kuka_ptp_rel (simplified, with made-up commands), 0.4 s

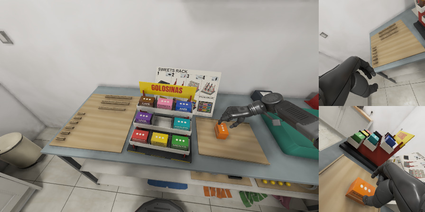R joints 71 52 -78 57 132 -77 -92, 514 -319 97, 1 21 -98, 7 97 21, 35, tips 15 12 125, 15 81 125, 6 43 74, -10 40 66, -21 39 60. L joints 108 136 -71 139 93 -84 18, 167 480 292, 0 0 -100, -96 -29 0, 18, tips 13 -29 124, 21 -62 125, 4 -62 125, -10 -40 66, -22 -39 60. Torso joints 314. Base. Camera 86 8 611, 73 7 -68, 9 -100 0

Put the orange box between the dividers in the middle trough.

R: PTP_REL {A1 -2.55, A2 -1.46, A3 0.50, A4 -1.77, A5 -0.60, A6 1.64, A7 -2.45}
R: GRIP(38.9)
R: SET_thumb({thumb_x 0.0, thumb_y -2.2, thumb_z 0.0})
R: SET_index({index_x 0.0, index_y 3.5, index_z 0.0})
